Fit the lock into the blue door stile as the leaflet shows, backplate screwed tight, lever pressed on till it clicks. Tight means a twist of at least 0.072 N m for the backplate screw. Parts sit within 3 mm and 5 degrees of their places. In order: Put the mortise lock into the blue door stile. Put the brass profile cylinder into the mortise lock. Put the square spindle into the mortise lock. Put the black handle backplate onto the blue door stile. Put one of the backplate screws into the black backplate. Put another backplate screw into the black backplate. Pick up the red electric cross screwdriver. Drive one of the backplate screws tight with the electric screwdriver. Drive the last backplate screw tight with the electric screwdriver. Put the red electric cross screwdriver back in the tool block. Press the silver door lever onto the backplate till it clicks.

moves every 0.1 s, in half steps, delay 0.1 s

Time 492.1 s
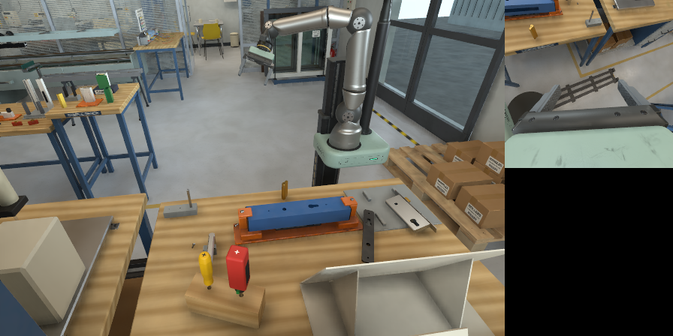C533 R496587568461578451408467521110e605534568

hold
B500498500
B500492500
B500483500
B500474500
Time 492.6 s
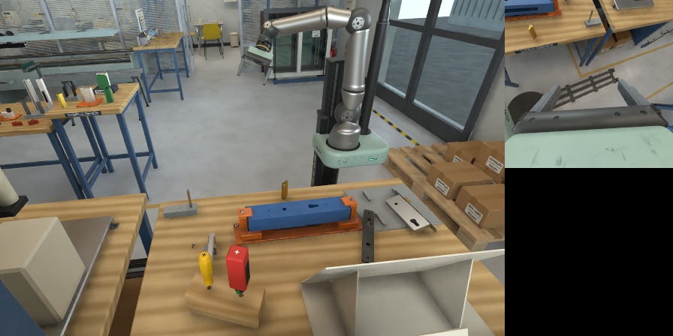C533 R494587567461578452408467521110e603534567

B500466500
B500459500
B500453499
B500447499
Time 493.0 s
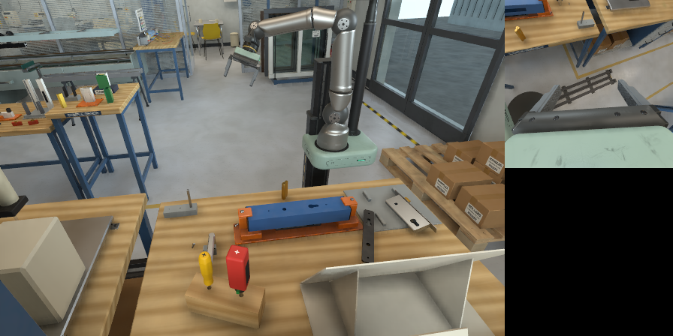C533 R478587565461578452408467521110e589534566

B500442500
B500438500
B500435500
B500433499
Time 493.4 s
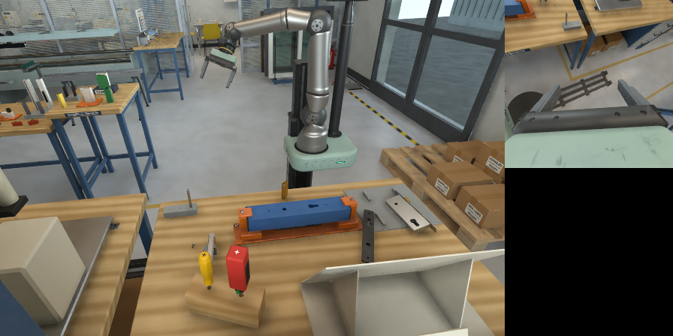C533 R452587563461578452408467521110e564534563

B500432499
B501432500
B501433500
B500436499
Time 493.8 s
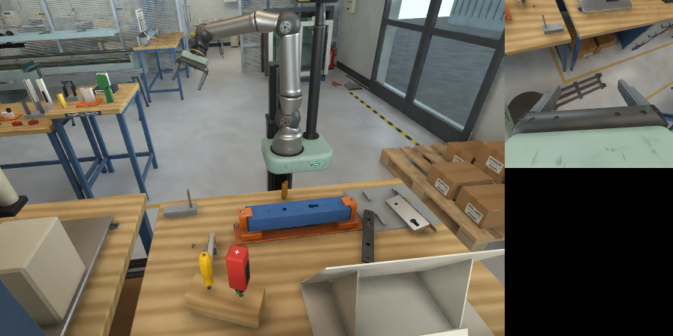C533 R421587559461578452408467521110e533534559

B500438499
B500442500
B500447500
B500454500
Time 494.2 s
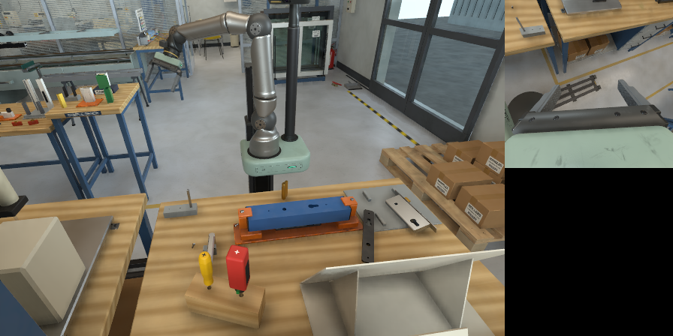C533 R394587556461578452408467521110e505534556

B500460500
B501467500
B501474500
B499483500
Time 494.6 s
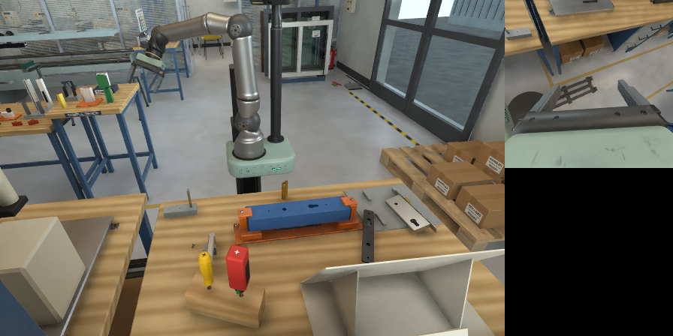C533 R377587554461578452408467521110e487534554

B499491500
hold
hold
hold
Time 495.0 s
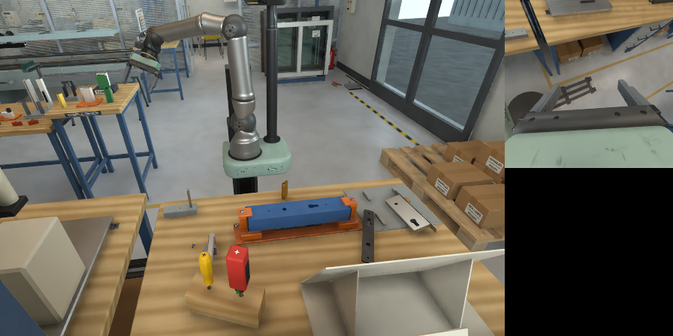C533 R374587554461578452408467521110e482534553

hold
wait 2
R500502496500498500500
R502506488501494498500
R504512478501490496500
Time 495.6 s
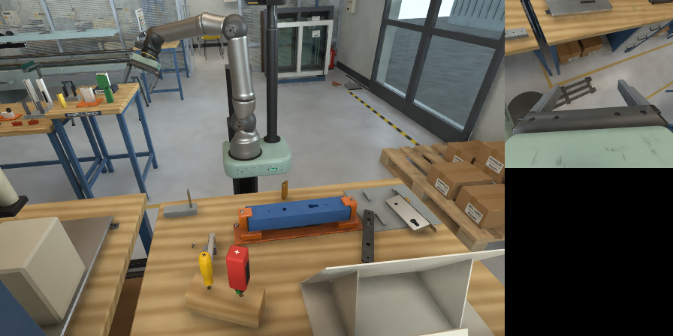C533 R374587553461578451408467521110e482534553

R505516470501486496500
R508522460501482496500
R512526451501478496500
R514528445502472494500
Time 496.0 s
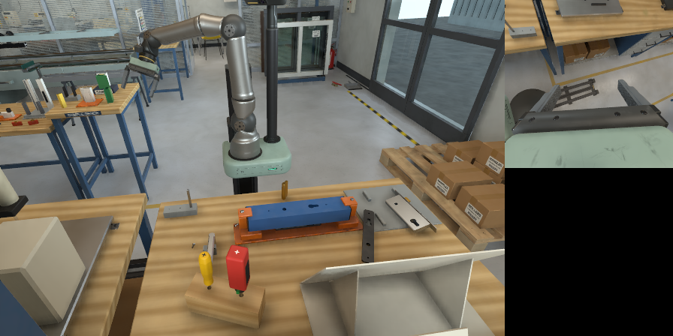C533 R375591547469580449405470511110e480534554

R519532439503468493500
R525536433503466493500
R532538427503462493500
R538540422504458491500
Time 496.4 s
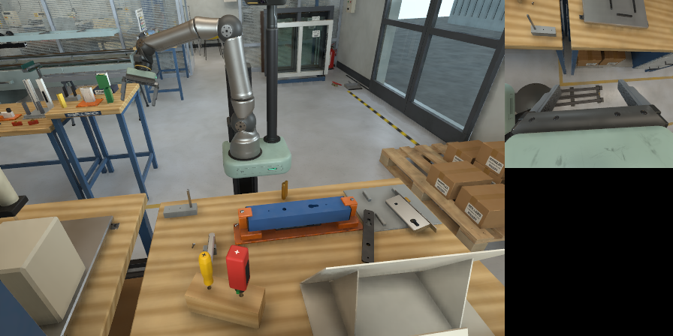C533 R379598533485582445404474487110e476534553

R546544419502454490500
R555546416502450490500
R565544418502448490500
R573544419502444488500e472506477
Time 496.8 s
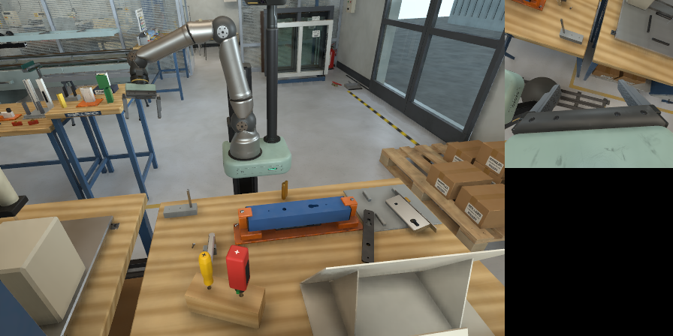C533 R390608515511583446413482454110e470535552

R583546420500440487500e469506469
R594546422499438485500e470508467
R600544433499438485500e472510466
R606542440500436483500e474510462
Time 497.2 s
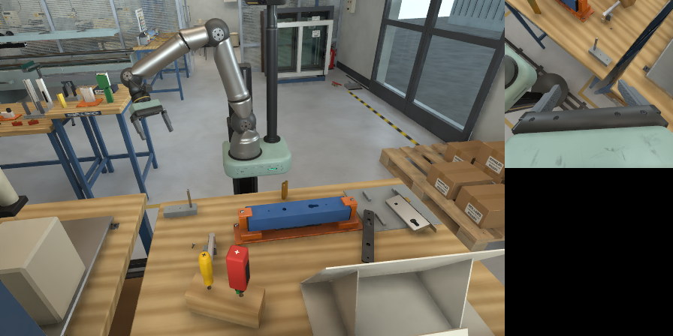C533 R408618497541581459441489420110e464537546

R612538448499432480500e476510457
R618536459499430480500e480512452
R620534466501432479500e486514446
R619530468510436480500e489518438
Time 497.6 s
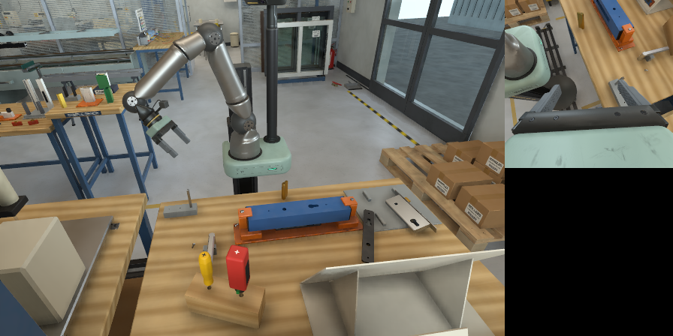C533 R433627485567573488489494401110e459539537

R619524457524444488500
R618518442539454504500
R611514433544466521500e502526426
R606510433538476529500e506526434
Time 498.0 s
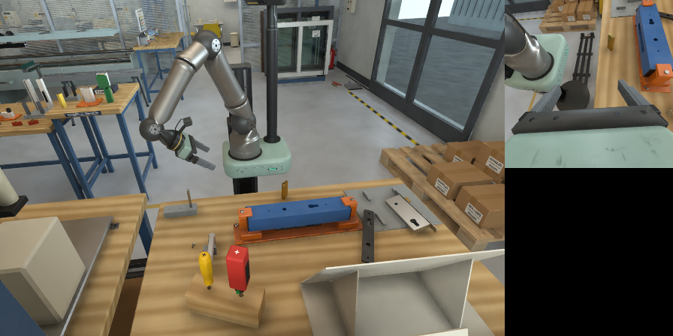C533 R460633475569566531532512406110e458543521

R608504440530482533500e515524437
R619502444523486536500e521524439
R629500448514486537500e527526440
R644500447504484536500e539532436
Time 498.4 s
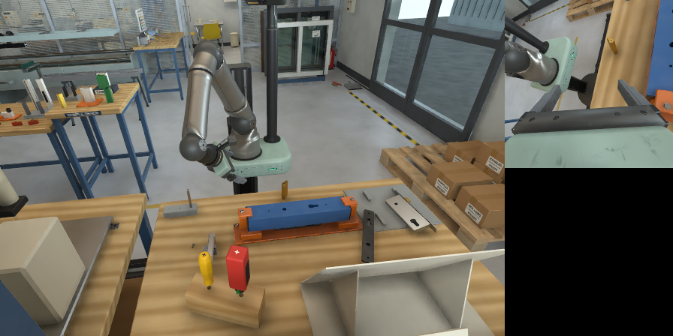C533 R485634462544568558539544419110e461549506

R650506443491480524500e553534434
R641516438477474504500e560532442
R627524435470468489500e566530450
R618528437467462481500e569528458
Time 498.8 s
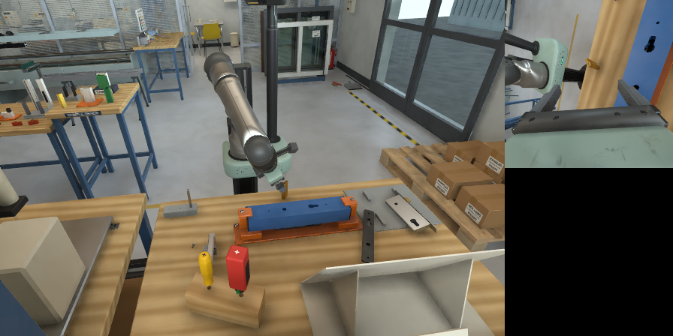C533 R517636449521578559544546423110e472557492

R618528442467460479500e571528465
R620526449467460479500e574528473
R622526459468460482500e576526480
R623522467470462482500e577526484
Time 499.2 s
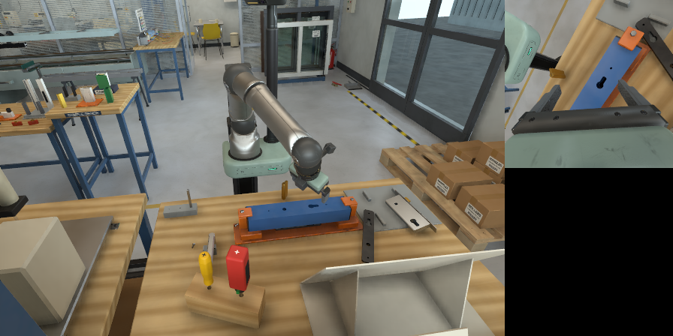C533 R544642436517587545571520433110e489564483

R621520473470462482500e574526490
R618518481472462483500e572526495
R618516489473464486500e572524502
R613514496473466486500e570520507
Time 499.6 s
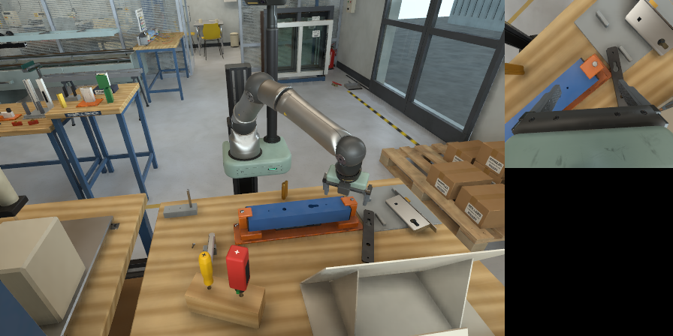C533 R572646431517593531589498455110e506570480

R606512502475466486500e565520509
R601510504477468487500e560522512
R595510508479472488500e557520513
R589506514480474490500e552518515
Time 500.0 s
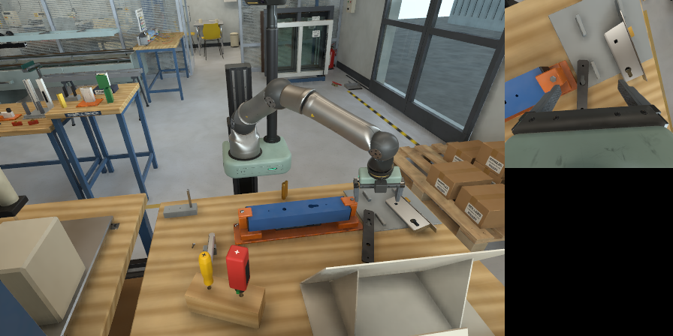C533 R597649431520596519597483482110e521576482

R579504517482476491500e547516516
R573504517484478492500e540514517
R564504518486480492500e537512516
R558502517488482493500
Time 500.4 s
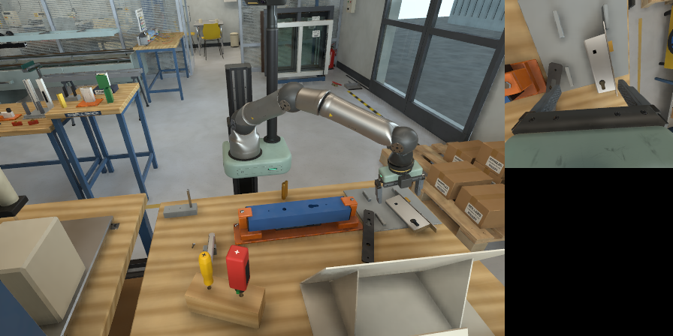C533 R616650435524597510597476503110e532580485

R547500516491486495500
R537502514493488495500
R528502511493492497500
R519500507494494498500
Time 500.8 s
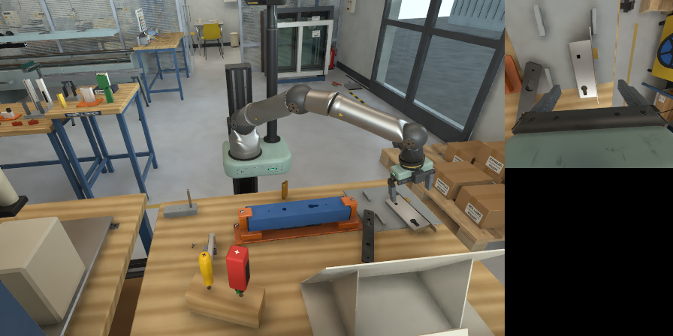C533 R627651439527596506595473516110e538583488

R511498504
hold
R500500500
hold
